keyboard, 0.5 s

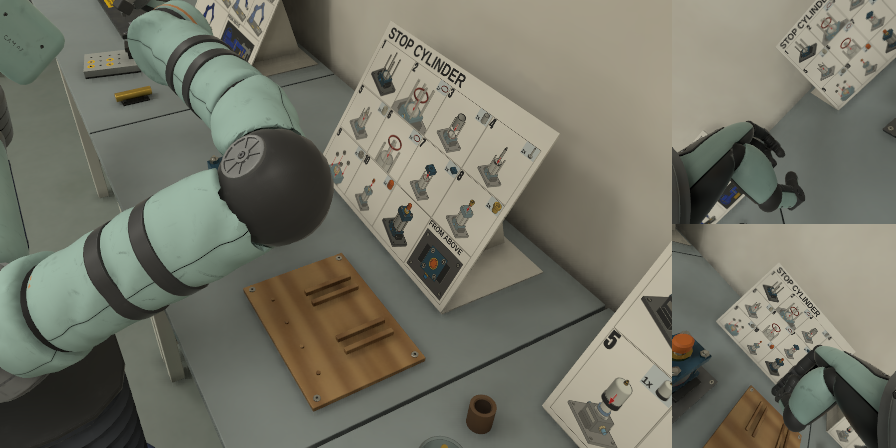R -100 457 711, 0 100 1, 88 -1 47, 0, tips 18 37 68, 15 40 104, 5 37 62. L -270 470 1040, 0 100 0, -86 0 -51, 13, tips 14 -21 91, 14 -57 91, 5 -36 62. Camera 687, 0 64 77, 100 0 0

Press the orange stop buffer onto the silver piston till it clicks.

R> d58 r9 s103
